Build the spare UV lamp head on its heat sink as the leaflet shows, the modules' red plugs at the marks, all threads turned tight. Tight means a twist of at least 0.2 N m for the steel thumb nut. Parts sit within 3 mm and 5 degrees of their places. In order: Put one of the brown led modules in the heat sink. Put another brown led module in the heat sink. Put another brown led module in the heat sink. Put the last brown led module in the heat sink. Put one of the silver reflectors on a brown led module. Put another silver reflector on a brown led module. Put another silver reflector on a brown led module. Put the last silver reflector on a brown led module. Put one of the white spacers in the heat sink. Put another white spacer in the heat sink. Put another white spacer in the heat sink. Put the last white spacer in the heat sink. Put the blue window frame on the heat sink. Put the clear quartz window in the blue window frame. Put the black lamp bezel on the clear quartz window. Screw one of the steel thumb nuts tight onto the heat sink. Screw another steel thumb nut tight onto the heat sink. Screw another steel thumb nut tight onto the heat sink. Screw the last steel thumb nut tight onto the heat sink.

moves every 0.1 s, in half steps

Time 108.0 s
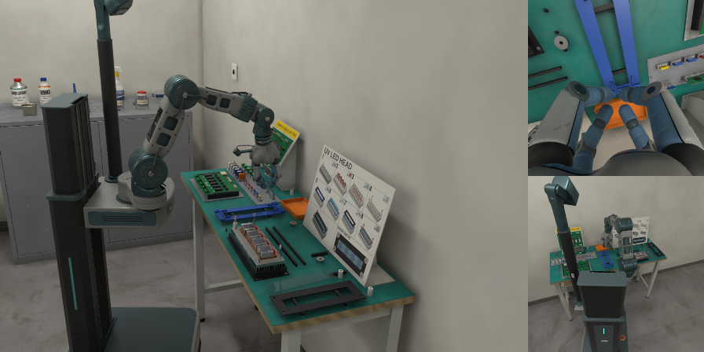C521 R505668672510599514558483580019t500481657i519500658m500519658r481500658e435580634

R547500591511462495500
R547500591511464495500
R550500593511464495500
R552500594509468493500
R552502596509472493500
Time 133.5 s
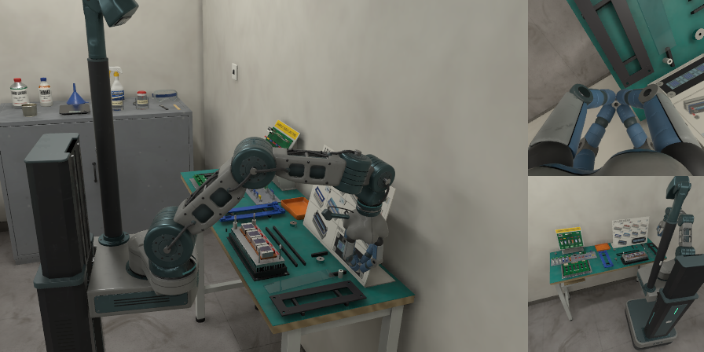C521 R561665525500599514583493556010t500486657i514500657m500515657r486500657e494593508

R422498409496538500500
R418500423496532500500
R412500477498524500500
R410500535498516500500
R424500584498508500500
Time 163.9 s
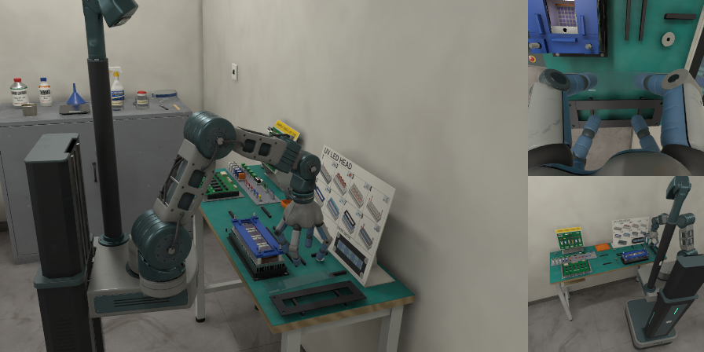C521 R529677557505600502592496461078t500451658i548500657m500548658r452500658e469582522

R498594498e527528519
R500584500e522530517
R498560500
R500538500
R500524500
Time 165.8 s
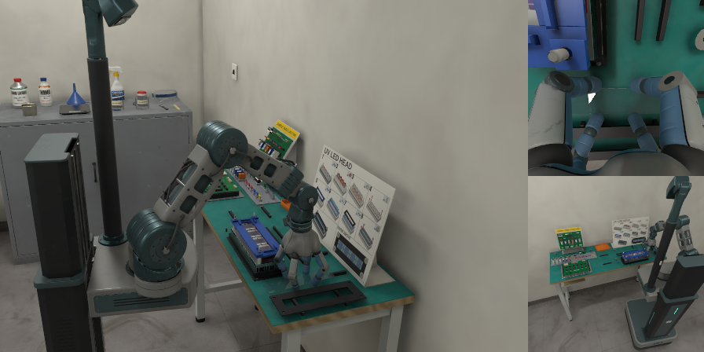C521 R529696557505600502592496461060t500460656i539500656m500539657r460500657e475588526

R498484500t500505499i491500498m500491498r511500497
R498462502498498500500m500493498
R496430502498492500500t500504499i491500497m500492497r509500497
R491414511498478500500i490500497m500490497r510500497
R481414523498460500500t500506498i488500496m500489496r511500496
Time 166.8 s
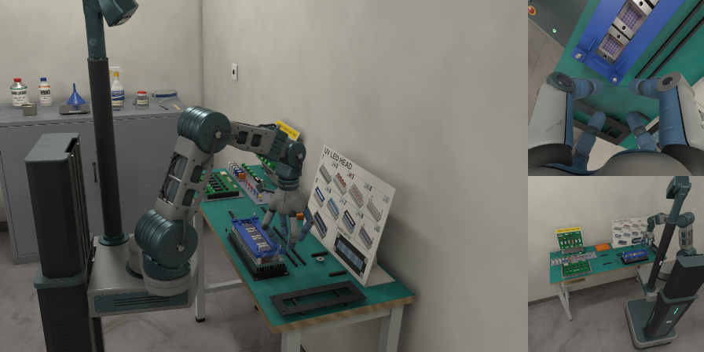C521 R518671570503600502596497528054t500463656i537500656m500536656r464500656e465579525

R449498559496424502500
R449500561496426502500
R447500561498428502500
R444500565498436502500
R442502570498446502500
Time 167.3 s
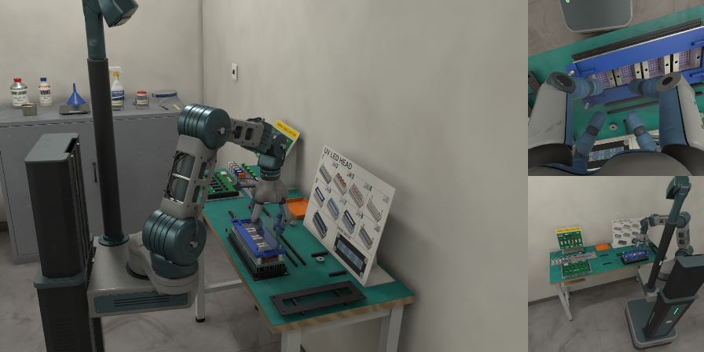C521 R504670587501600500558499581054t500463656i537500656m500536656r464500656e465579531

R447508563500460502500
R461516545500478502500
R477516523
R493508509
R498500502502500500500
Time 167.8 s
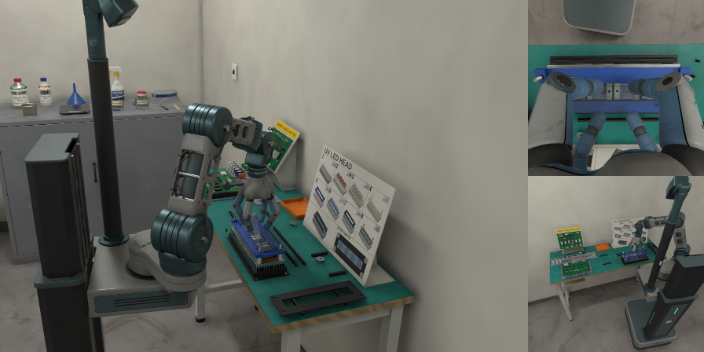C521 R495674597500600499542501591054t500463656i537500656m500536656r464500656e466580537

hold
hold
R502514500
R502528500
R502530500
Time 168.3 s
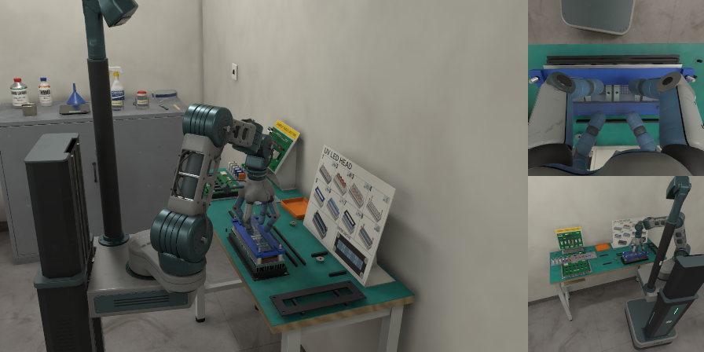C521 R495676597500600500542500591054t500463656i537500656m500536656r464500656e466581538

R500522500
R500512498e497508504
hold
hold
hold
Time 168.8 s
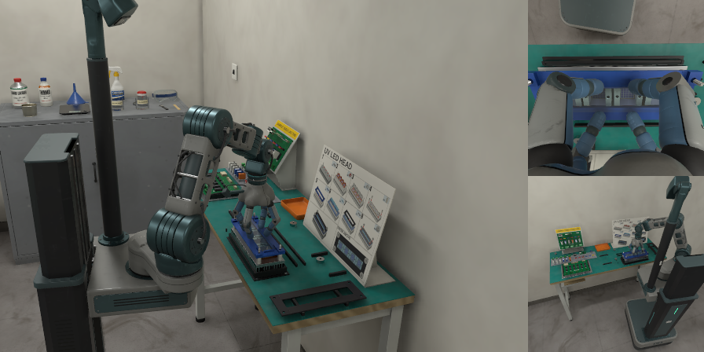C521 R495679597500600500541500591054t500463656i537500656m500536656r464500656e466582539

Rt500506498
Rt500503499i493500498m500493498r507500498
Rt500495500i503500500m500503500r497500500
Rt500490501i510500501m500510501r490500501
Rt500489502i511500502m500512502r488500502
Rt500494502i511500502r488500502
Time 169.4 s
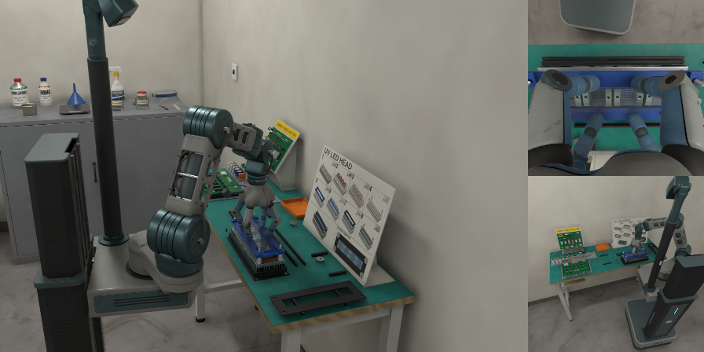C521 R496679597500600500542500591070t500454657i544500657m500544657r457500657e466582539

Rt500498501i504500501m500504501r495500501
Rm500501500r499500500
Ri499500500
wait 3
R500498500
R500484500
R500470500
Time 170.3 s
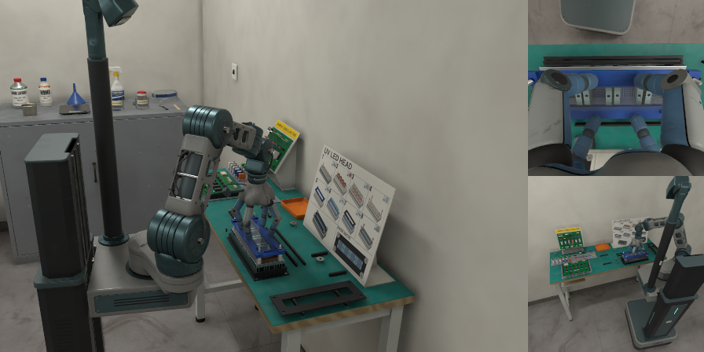C521 R496677597500600500542500591076t500452658i548500658m500547658r452500658e466582539

R500456500
R500454500
R500470500
R500490500
hold
hold
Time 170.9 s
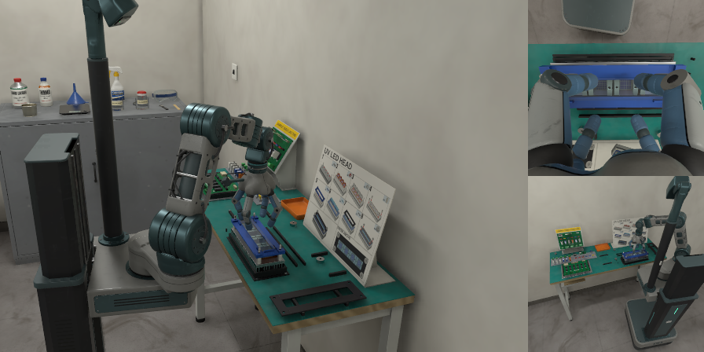C521 R495670597500600500542500591076t500452658i548500658m500547658r452500658e465580536

Rt500488500i512500500m500512500r489500500
Rt500476500i523500500m500524500r477500500
Rt500470500i533500500m500534500r467500500
Rt500469500i532500500m500532500r468500500
hold
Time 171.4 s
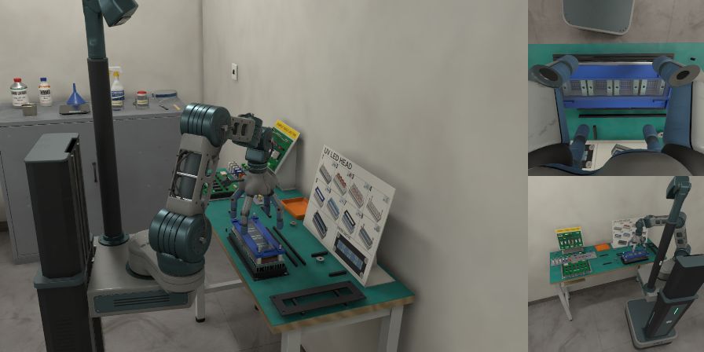C521 R495670597500600500542500591150t500414659i584500659m500584658r417500659e465580536

Ri514500499m500514499r485500499
Rt500495499i507500499
hold
hold
R500484500t500505500i495500500m500495500r505500500
R504468498t500505500i495500500
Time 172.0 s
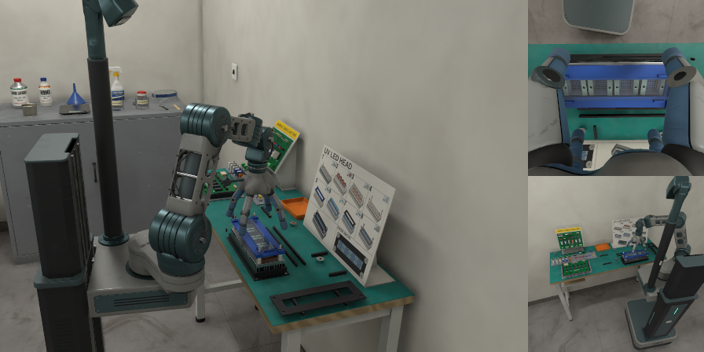C521 R495669597500600500542500591160t500408658i592500658m500592658r407500658e465580536

R519464477500504500500t500504500i496500500
R539468455498512500500t500504500i496500500m500496500r504500500
R558480434500530500500i496500500m500496500r504500500
R569492423500548500500i496500501m500495501r504500501
R571500421500562500500t500508502i487500503m500487503r513500503
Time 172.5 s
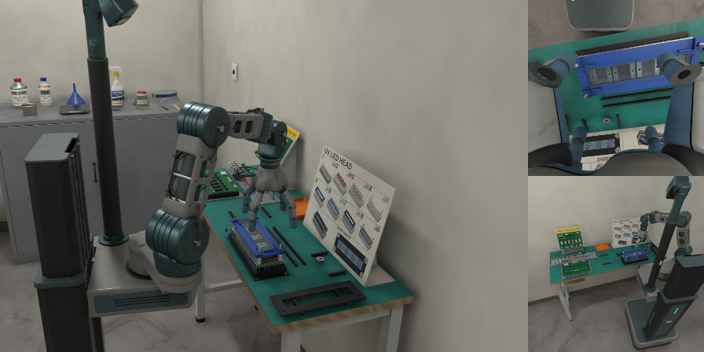C521 R507662584500600500559500581150t500415658i585500658m500585658r415500658e465578528

R567502425498570500500t500502501i497500501m500497501r503500501
R564500430498574500500t500505501i492500501m500492501r508500501
R562500432500576498500t500496499i506500498m500506498r495500498e508510483
R560500432500578498500t500496498e508512483
R560500430500578500500r494500498
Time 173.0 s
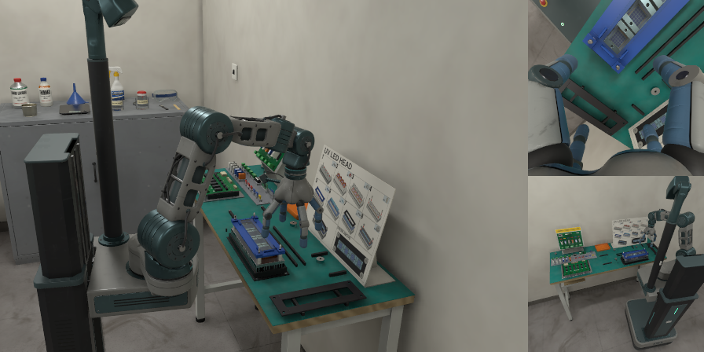C521 R523662565500600500597500525145t500417658i582500659m500581659r419500659e467580523

R564500430500574500500
R566500427500570500500
R567502423500562498500
R569504423500550498500
R558508434500532498500
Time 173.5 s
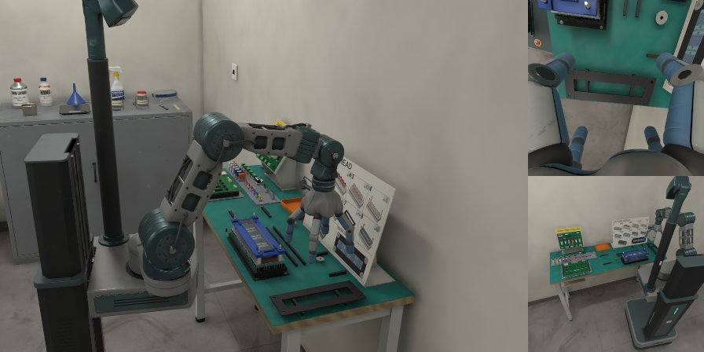C521 R540663545500600500594500466150t500415657i584500658m500584658r416500658e475582519

R543510454500516498500
R521508477
hold
hold
hold
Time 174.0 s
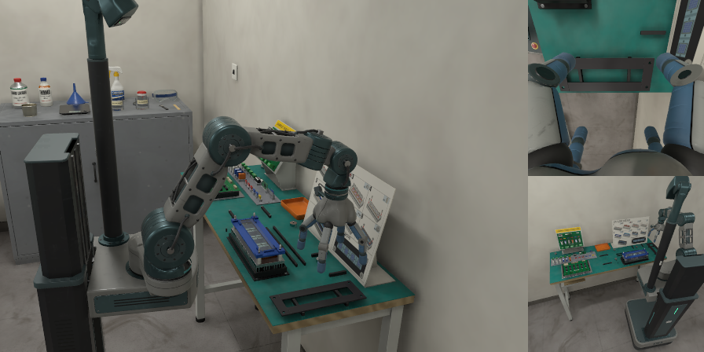C521 R546664539500600500591500459150t500415657i584500658m500584658r416500658e479584517

R500500500
R500504500
R500522500
R500546500
R500578500e517524504
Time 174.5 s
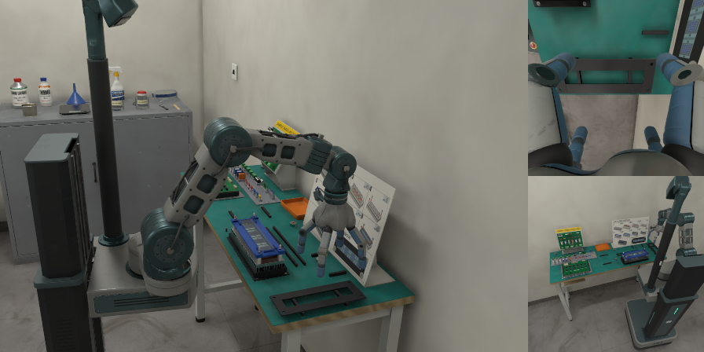C521 R546669539500600500591500459150t500415657i584500658m500584658r416500658e480585518

R500602500e525534507
R500608500500500500500e527534509
R500598500e529534508
R500574500
R498548500
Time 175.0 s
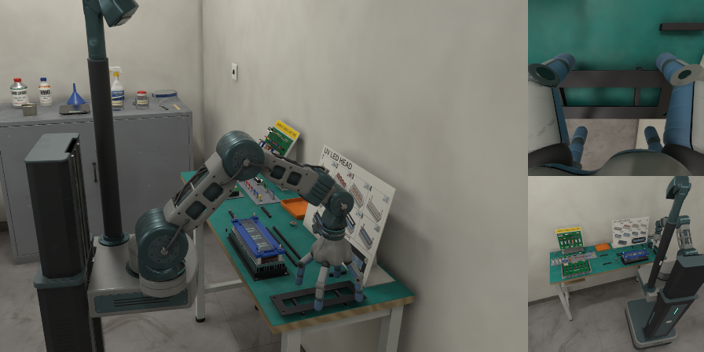C521 R546694539500600500591500459150t500415657i584500658m500584658r416500658e486593520

R498524500
hold
hold
hold
hold
Rt500506501i496500500m500496500r505500500
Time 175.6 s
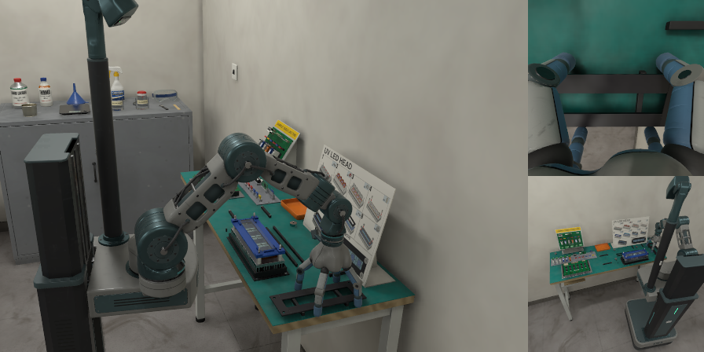C521 R546697539500600500591500459149t500415657i584500658m500584658r416500658e487594520

hold
Rt500505500m500496500
Rt500504500i497500500m500496500r504500500
Rt500504500i497500500m500496500r504500500
Rt500504500i497500500m500496500r504500500
Rt500504500i497500500m500496500r504500500
Rt500499500i497500500m500496500r504500500
Ri497500500m500501500r499500500
Rt500499500i501500500m500501500r501500500
Rt500510500i488500501m500487501r514500501
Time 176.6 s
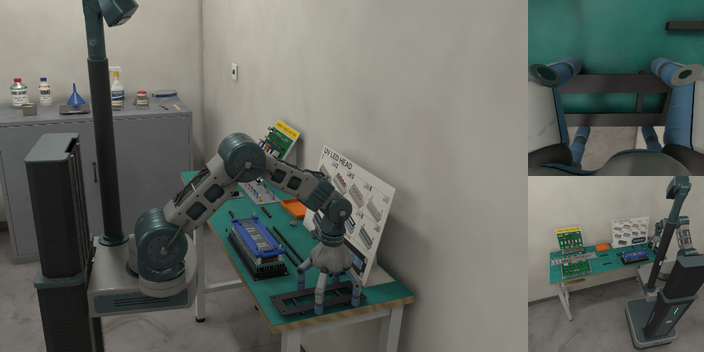C521 R546697539500600500591500459133t500424658i577500658m500576658r424500658e487594520

Rt500519500i473500501m500472500r529500500
Rt500525500i462500499m500462498r538500498
Rr537500498
R500490500
R500476500i465500498
R498448502500498500500
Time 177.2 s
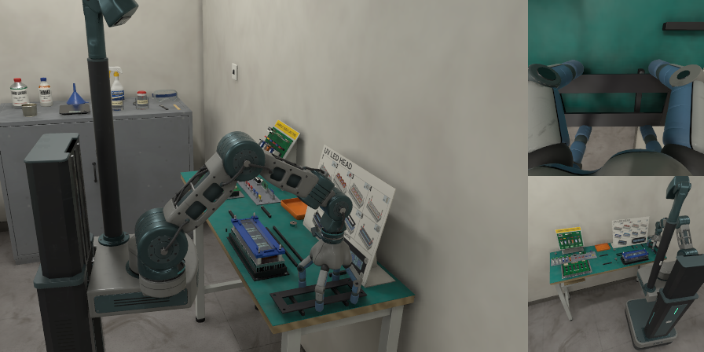C521 R546694539500600500591500459125t500428657i573500658m500572658r428500658e486593520

R495414507500492500500
R483400522500482500500
R465406543498468502500
R449428561498454502500
R439456574500444502500
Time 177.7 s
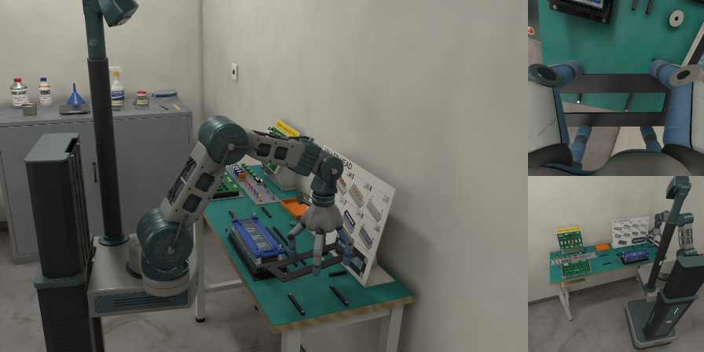C521 R538672549500600500599500486125t500428657i573500658m500572658r428500658e476584520

R433480579500438500500
R431494581498434500500
R433498579498430502500e477496523
R435500577500430502500e481500523
R435500577500432502500
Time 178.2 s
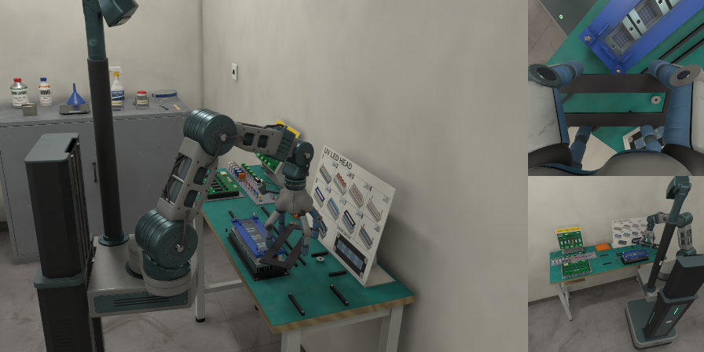C521 R520671570501600500589500546125t500428657i573500658m500572658r428500658e469581526

R433500579500432502500
R431500581500434502500
R429498581500438500500
R428500585500446500500
R426502590500458500500
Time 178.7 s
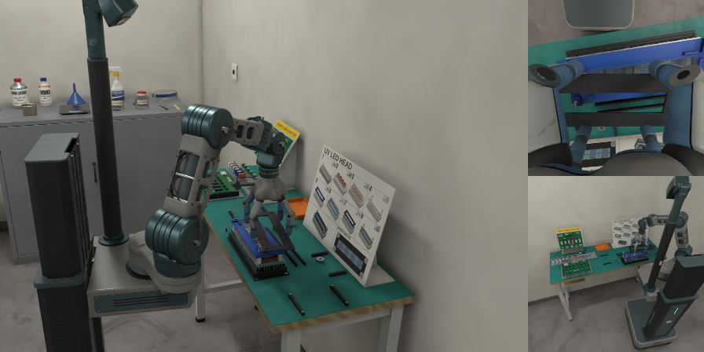C521 R502671592500600500551500586125t500428657i573500658m500572658r428500658e466580533

R433506579500470502500
R451512556500484502500
R472512532e497512523
R488506514
hold
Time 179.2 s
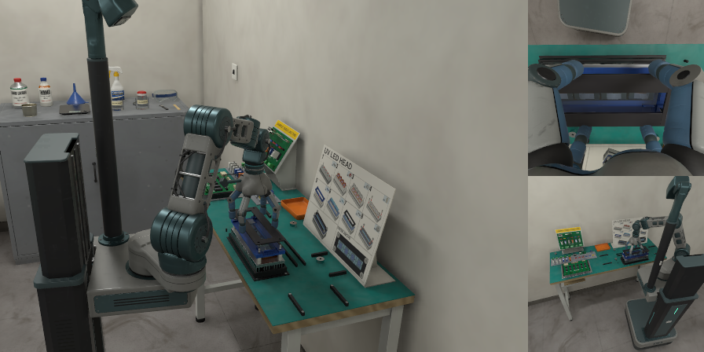C521 R493673603500600500541500591125t500428657i573500658m500572658r428500658e466582541

hold
hold
R504510500
R504522500
R504526500
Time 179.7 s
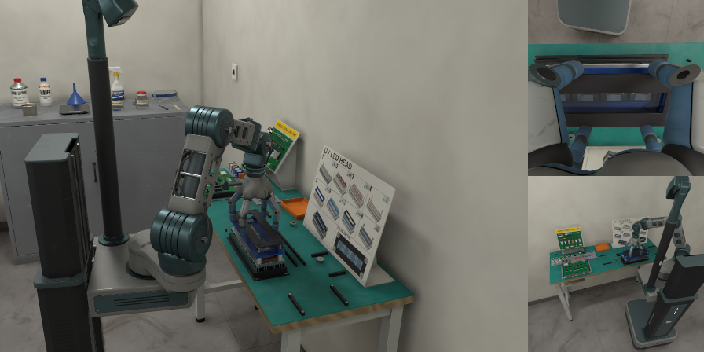C521 R494676603499600500542500591125t500428657i573500658m500572658r428500658e467582542

R500520500
R500512500500500498500
R500504500
hold
hold
hold
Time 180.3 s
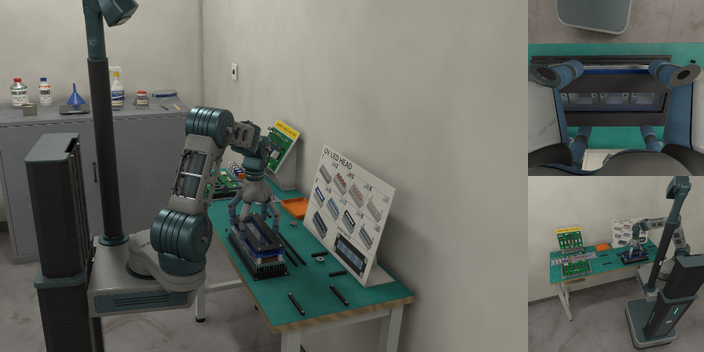C521 R494678603500600500541500591125t500428658i573500658m500572658r428500658e467583543

R500508500
R500514500
R500512500
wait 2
Rt500512501i483500501m500482501r518500501
Rt500499500i499500500m500499500r499500500
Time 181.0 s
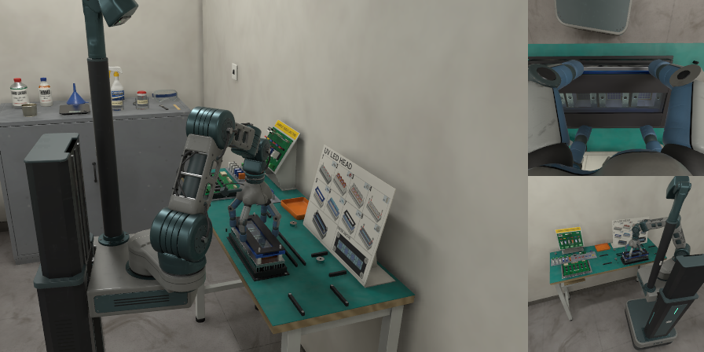C521 R494680603500600500541500591127t500427657i574500658m500573658r427500658e467583543

Rt500498500i502500500m500502500r498500500
Rt500496500i504500500m500504500r496500500
Rt500491500i508500500m500508500r492500500
Rt500491500i510500500m500509500r492500500
Rt500494500i506500500
Rt500499500i500500499m500502500r498500500
Rt500501500
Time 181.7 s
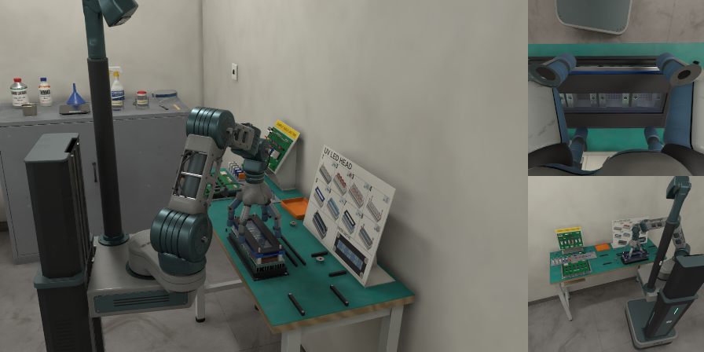C521 R494680603500600500541500591147t500417658i583500658m500583658r417500658e467584543

Rr501500500
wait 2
R500494500
R500482500
R500470500
R500464500
